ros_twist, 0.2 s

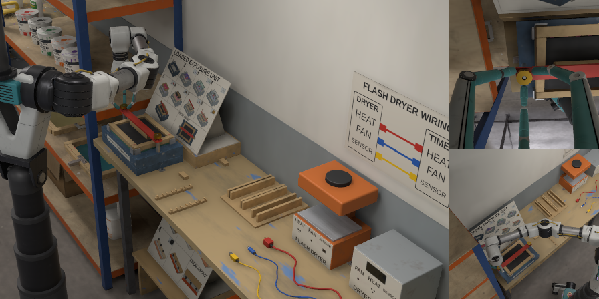R 669 18 143, 0 0 -100, -93 -38 0, 34, tips 0 -23 200, 20 11 199, -21 12 200. Base. Camera -1400 -1221 1331, 81 31 -50, 37 -93 1

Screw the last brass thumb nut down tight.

twist: {linear: {x: 0.000, y: 0.001, z: -0.002}, angular: {x: -0.02, y: 0.02, z: 2.14}}
gripper: {position: 0.035}
thumb: {thumb_x: 0.000, thumb_y: -0.007, thumb_z: 0.002}
index: {index_x: 0.000, index_y: 0.000, index_z: 0.000}
middle: {middle_x: 0.000, middle_y: 0.000, middle_z: 0.000}
cmd_vel: {linear: {x: 0.000, y: 0.000}, angular: {z: 0.00}}
